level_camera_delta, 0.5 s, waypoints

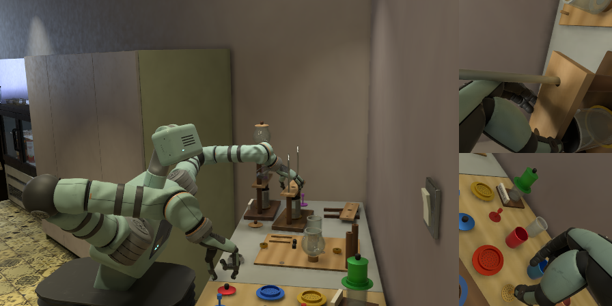R -26 498 1046, 0 100 2, 100 0 6, 19, tips 13 18 104, 13 61 105, 5 37 62. L 240 539 1924, 19 87 45, -93 2 36, 51, tips 14 -8 105, 18 -73 105, 3 -70 105. Base. Camera 697, -1 20 98, 100 3 0

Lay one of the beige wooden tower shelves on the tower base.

R500500500t500500500i500500500m500500500 L504496506503500500505t500502500i500497500m500497500 B500500500
